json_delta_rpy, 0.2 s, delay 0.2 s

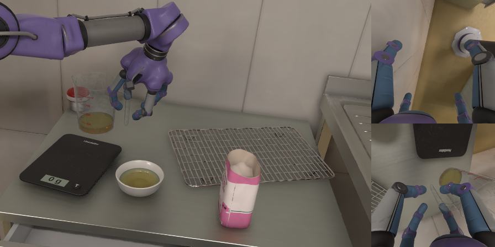R 764 -367 98, 4 37 -93, 47 81 35, 54, tips 0 -37 179, 37 0 179, 0 37 179, -37 1 179. L 444 406 267, 0 0 -100, 0 -100 0, 195, tips 0 110 179, 110 0 179, 0 -110 179, -110 0 179. Camera -7 -1020 616, 74 46 -49, 57 -82 10

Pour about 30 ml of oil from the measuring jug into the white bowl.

{"right": {"position": {"x": 2.4, "y": -8.9, "z": 30.6}}}
